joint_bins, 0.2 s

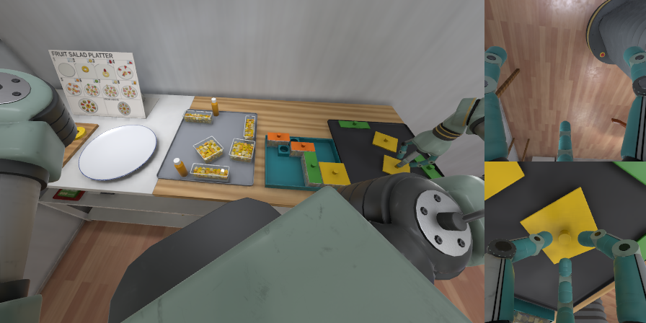R joints 109 115 -111 62 -127 100 -53, 68 -795 55, 0 1 -100, -86 50 0, 37, tips 0 -27 146, 23 13 146, -23 13 147. L joints 98 -19 70 131 23 128 108, 300 378 274, 0 0 -100, 0 -100 0, 142, tips 0 82 147, 71 -41 147, -71 -41 147. Torso joints 379. Base. Head -31 54. Camera 86 -42 584, 50 -30 -81, -52 -85 0

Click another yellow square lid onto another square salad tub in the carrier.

129 127 127 126 129 127 127 68 128 128 128 128 128 128 128 128 128 128 128 128 128 128 128 128 255 128 128 128 128 128 128 128 128 128 128 128 128 128 128 128
